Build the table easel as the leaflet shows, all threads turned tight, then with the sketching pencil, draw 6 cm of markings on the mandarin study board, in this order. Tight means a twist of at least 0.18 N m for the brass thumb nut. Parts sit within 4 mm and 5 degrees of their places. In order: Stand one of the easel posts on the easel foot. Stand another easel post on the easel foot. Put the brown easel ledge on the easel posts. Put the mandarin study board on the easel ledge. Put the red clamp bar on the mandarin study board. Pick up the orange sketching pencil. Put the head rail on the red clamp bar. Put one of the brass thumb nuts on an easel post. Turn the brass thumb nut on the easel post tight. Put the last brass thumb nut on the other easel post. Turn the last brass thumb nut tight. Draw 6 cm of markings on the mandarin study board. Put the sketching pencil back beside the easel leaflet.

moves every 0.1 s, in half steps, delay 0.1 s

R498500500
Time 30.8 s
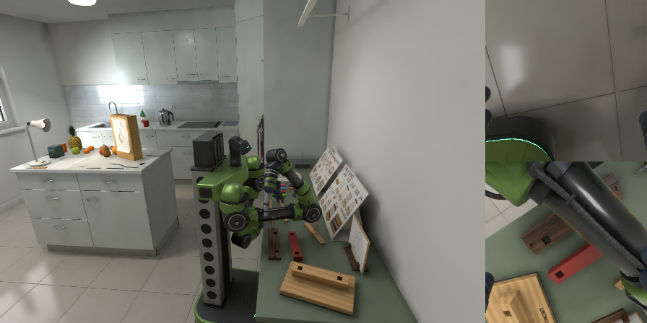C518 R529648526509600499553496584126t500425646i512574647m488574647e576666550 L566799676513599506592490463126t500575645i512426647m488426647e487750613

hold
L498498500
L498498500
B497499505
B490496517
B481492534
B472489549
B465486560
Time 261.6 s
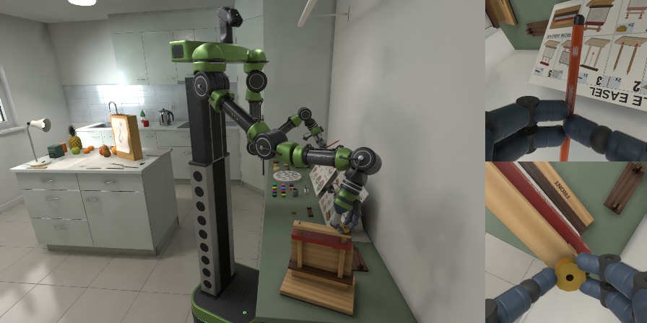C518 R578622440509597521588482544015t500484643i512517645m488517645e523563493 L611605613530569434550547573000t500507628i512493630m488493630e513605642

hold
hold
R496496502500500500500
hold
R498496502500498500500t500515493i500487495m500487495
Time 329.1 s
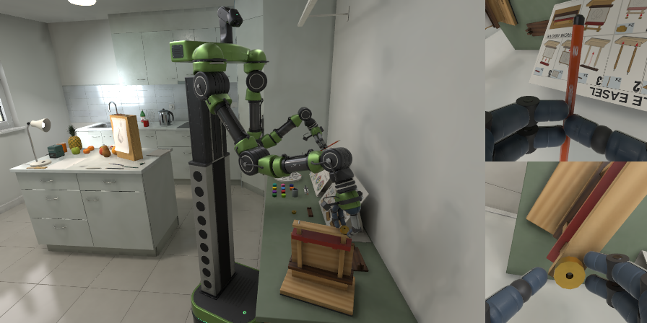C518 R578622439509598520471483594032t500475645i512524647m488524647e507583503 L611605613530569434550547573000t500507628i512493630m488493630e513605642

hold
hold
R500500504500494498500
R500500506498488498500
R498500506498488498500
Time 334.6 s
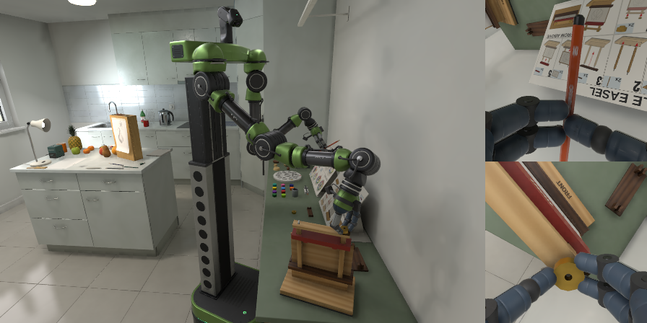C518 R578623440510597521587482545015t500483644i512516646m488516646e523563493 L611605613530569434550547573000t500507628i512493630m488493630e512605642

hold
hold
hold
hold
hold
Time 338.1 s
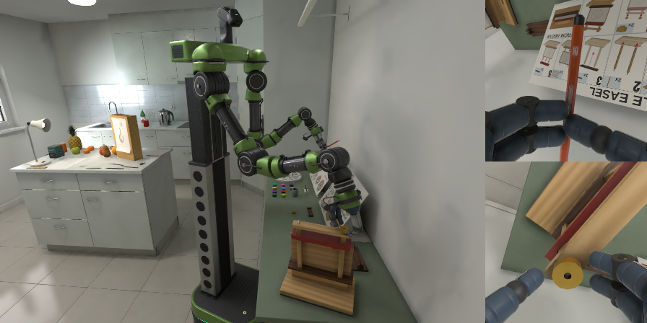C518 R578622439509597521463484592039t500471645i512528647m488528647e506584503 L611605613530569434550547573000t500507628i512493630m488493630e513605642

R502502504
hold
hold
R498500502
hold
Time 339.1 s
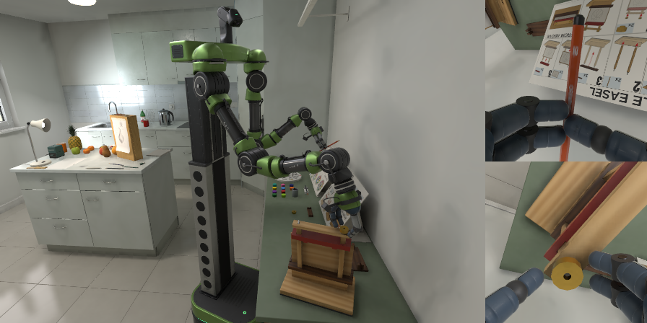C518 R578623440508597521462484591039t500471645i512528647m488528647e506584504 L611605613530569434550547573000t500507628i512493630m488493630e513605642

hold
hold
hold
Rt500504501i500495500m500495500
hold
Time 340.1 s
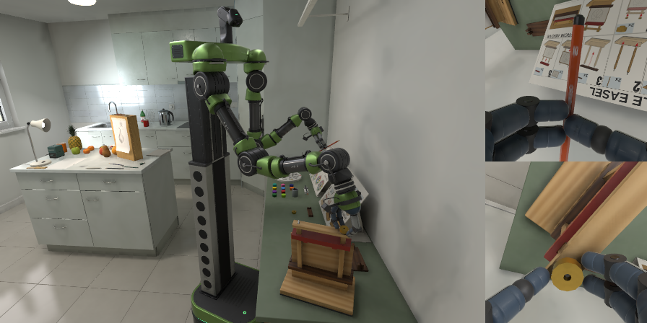C518 R578623440508597521462484591026t500478646i512521647m488521647e506584504 L611605613530569434550547573000t500507628i512493630m488493630e513605642

Rt500506500i500495500m500495500
Rt500501500i500495500m500495500
Rt500509496i500493497m500493497
Rt500521490i500485493m500484493
Rt500531483i500477489m500477489
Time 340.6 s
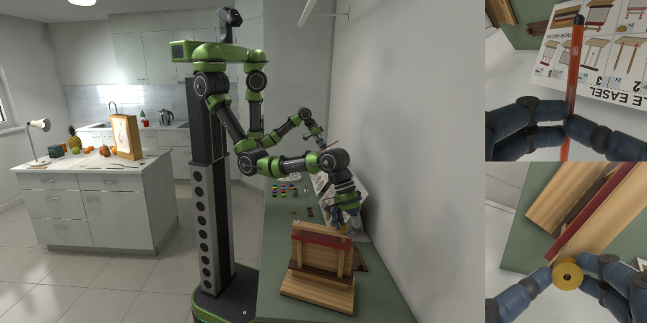C518 R578623440508597521462484591019t500481646i512517647m488517647e506584504 L611605613530569434550547573000t500507628i512493630m488493630e513605642

Rt500530483m500477489
Rt500529484
Rt500528485i500477490
Rm500477489
hold
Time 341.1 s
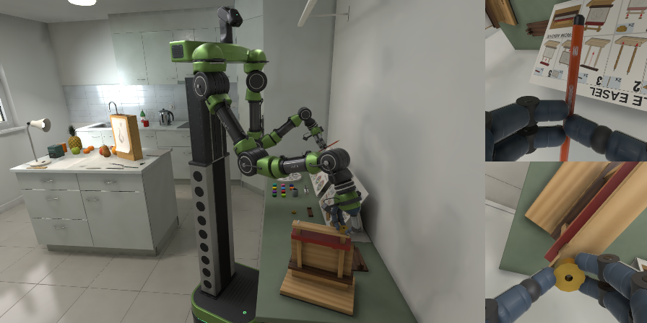C518 R578623440508597521462484591015t500484644i512516646m488516646e506584504 L611605613530569434550547573000t500507628i512493630m488493630e513605642

hold
hold
hold
R500494502
hold
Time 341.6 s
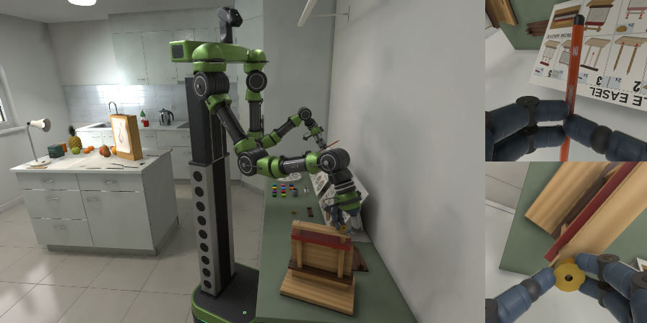C518 R578623440508597521462484591015t500484644i512516646m488516646e506584504 L611605613530569434550547573000t500507628i512493630m488493630e513605642

hold
hold
hold
hold
hold
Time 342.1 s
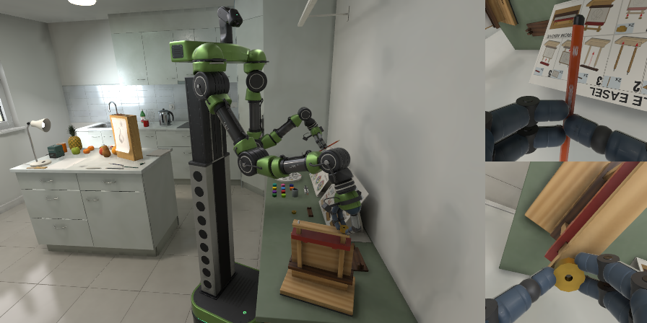C518 R578623440508597521462484591015t500484644i512516646m488516646e506584503 L611605613530569434550547573000t500507628i512493630m488493630e513605642

hold
R498498502500512502500
R500498502502526504500
R500498504502536506500
R500498504504542508500
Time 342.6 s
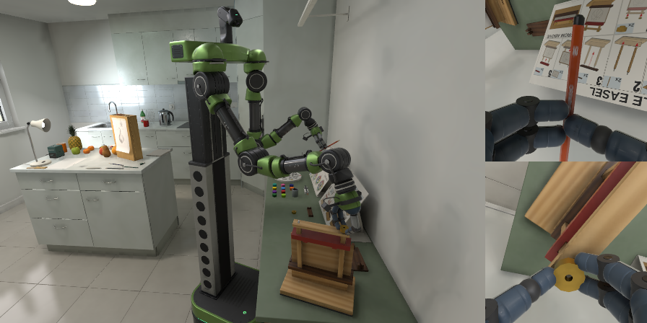C518 R579623440509597521470483594015t500484644i512516646m488516646e507583503 L611605613530569434550547573000t500507628i512493630m488493630e513605642

R498498504503542510500
R498498502503544510500
R498498502503542510500
R498498502502542508500
R496498502502542508500
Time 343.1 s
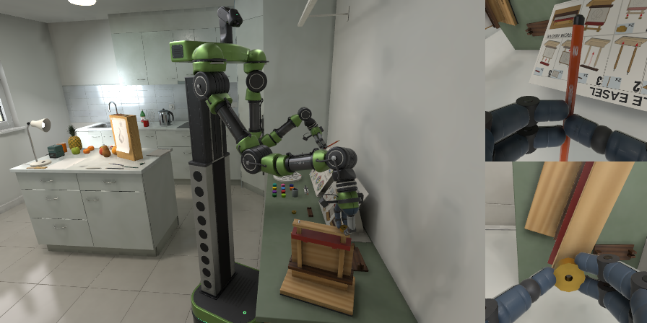C518 R579623440509597521498479598015t500484644i512516646m488516646e510581503 L611605613530569434550547573000t500507628i512493630m488493630e513605642

R496496502504544508500
R498496502503544510500
R498496502503540510500
R498496502502528506500
R498496502500516504500
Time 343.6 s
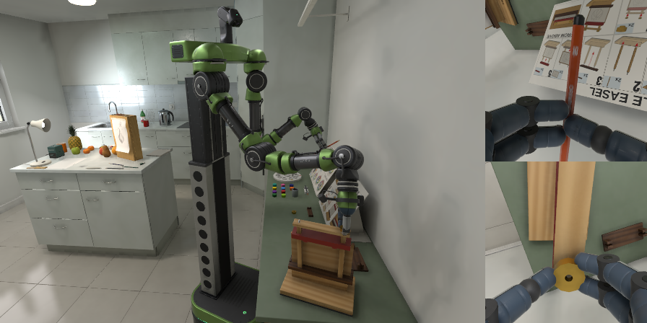C518 R578623440509597521530477592015t500484644i512516646m488516646e514577501 L611605613530569434550547573000t500507628i512493630m488493630e513605642

hold
hold
hold
hold
hold
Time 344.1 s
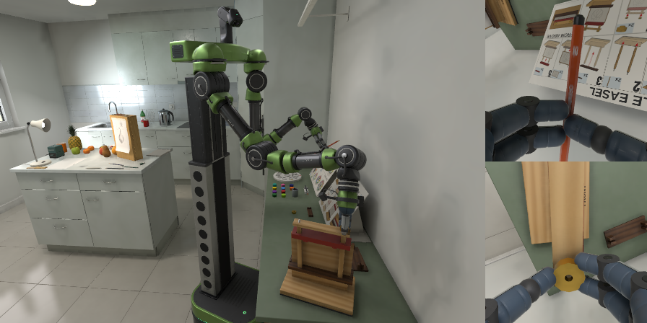C518 R578623440508597521535478591015t500484644i512516646m488516646e515577501 L611605613530569434550547573000t500507628i512493630m488493630e513605642

hold
hold
R496498500502516502500t500527486i500477489m500476488
R496498500502532506500
R496498500504544508500
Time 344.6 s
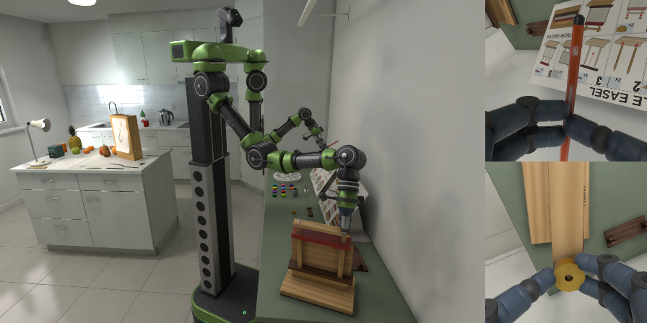C518 R578623440509597521536477591015t500484644i512516646m488516646e515577501 L611605613530569434550547573000t500507628i512493630m488493630e513605642

R498496502503544510500
R498496502504532508500
hold
R496498500500508502500
hold
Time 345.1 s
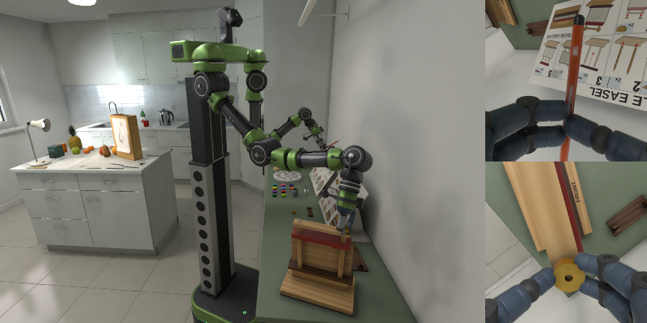C518 R578623440509597521558478578015t500484644i512516646m488516646e518572498 L611605613530569434550547573000t500507628i512493630m488493630e513605642

hold
hold
hold
hold
hold
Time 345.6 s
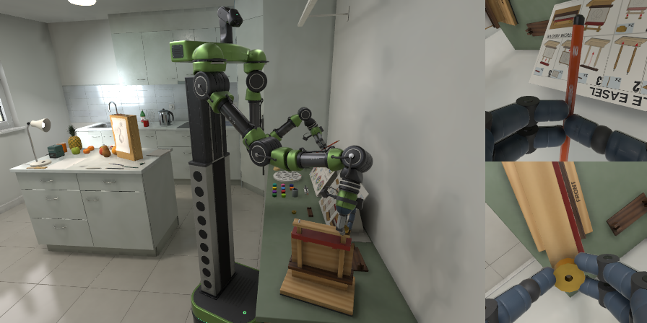C518 R578623440509597521559478578015t500484644i512516646m488516646e518572498 L611605613530569434550547573000t500507628i512493630m488493630e513605642

hold
hold
R498496502502516504500
R498496502502532506500
R498496502504544508500
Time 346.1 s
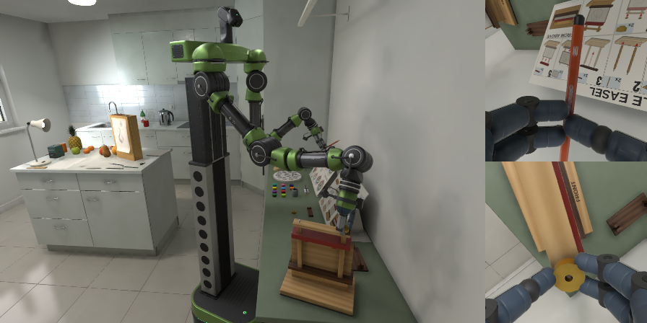C518 R578623440509597521560478577015t500484644i512516646m488516646e518572498 L611605613530569434550547573000t500507628i512493630m488493630e513605642

R496496502503546510500
R496496502504534508500
hold
hold
hold
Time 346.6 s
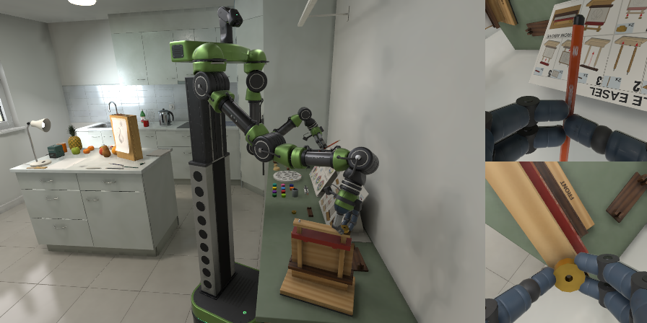C518 R578623440509597521578480559015t500484644i512516646m488516646e521567496 L611605613530569434550547573000t500507628i512493630m488493630e513605642

hold
hold
hold
hold
hold
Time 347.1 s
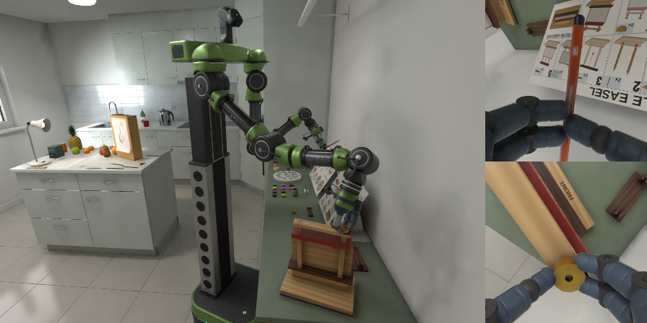C518 R578623440509597521578480559015t500484644i512516646m488516646e521567495 L611605613530569434550547573000t500507628i512493630m488493630e512605642

hold
hold
hold
hold
hold
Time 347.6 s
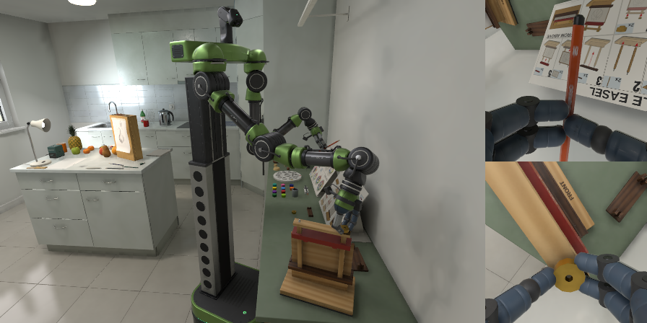C518 R578623440509597521578480559015t500484644i512516646m488516646e521567495 L611605613530569434550547573000t500507628i512493630m488493630e512605642

hold
hold
hold
hold
hold
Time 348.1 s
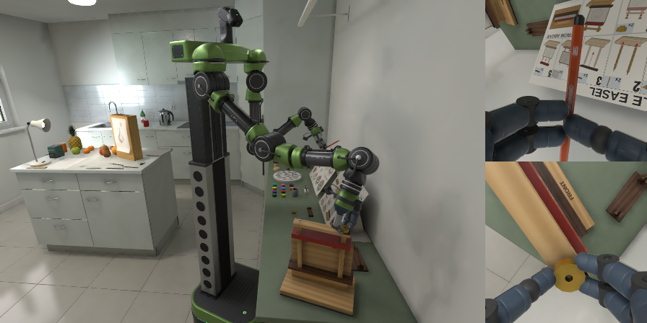C518 R578623440509597521578480559015t500484644i512516646m488516646e521567495 L611605613530569434550547573000t500507628i512493630m488493630e512605642

hold
hold
hold
hold
hold
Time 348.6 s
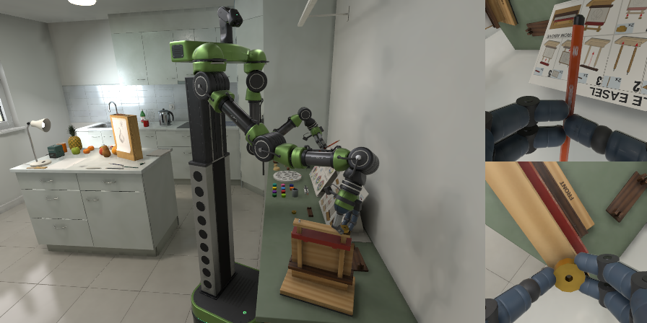C518 R578623440509597521578480559015t500484644i512516646m488516646e521567495 L611605613530569434550547573000t500507628i512493630m488493630e512605642

Rt500526487m500475488
hold
hold
hold
hold
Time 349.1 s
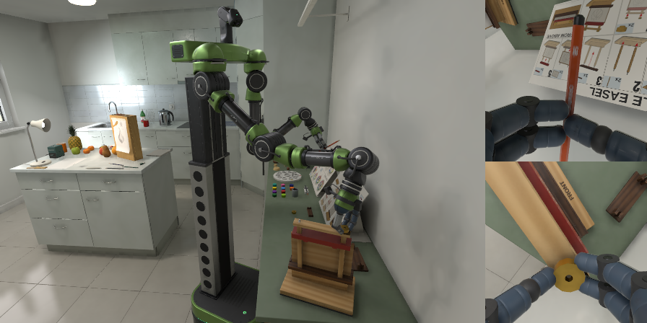C518 R578623440509597521578480559015t500483644i512516646m488516646e521567495 L611605613530569434550547573000t500507628i512493630m488493630e512605642

hold
hold
hold
hold
hold
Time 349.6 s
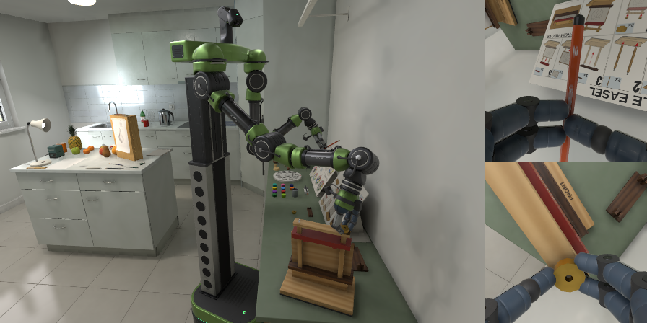C518 R578623440509597521578480559015t500483644i512516646m488516646e521567495 L611605613530569434550547573000t500507628i512493630m488493630e512605642

hold
hold
hold
hold
hold
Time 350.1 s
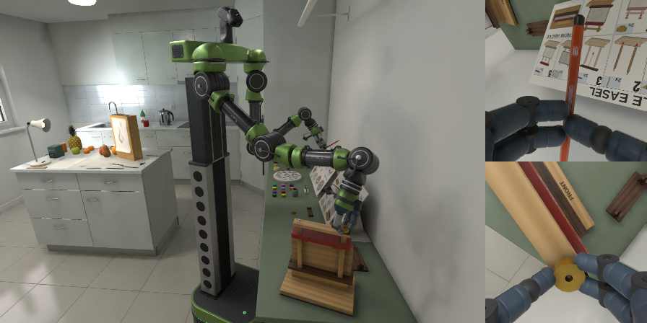C518 R578623440509597521578480559015t500483644i512516646m488516646e521567495 L611605613530569434550547573000t500507628i512493630m488493630e512605642

hold
hold
hold
hold
hold
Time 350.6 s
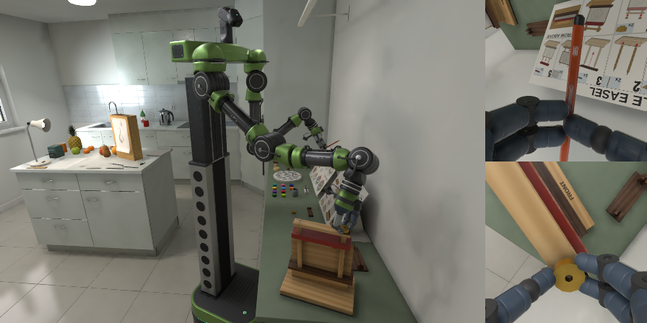C518 R578623440509597521578480559015t500483644i512516646m488516646e521567495 L611605613530569434550547573000t500507628i512493630m488493630e512605642

hold
hold
hold
hold
hold
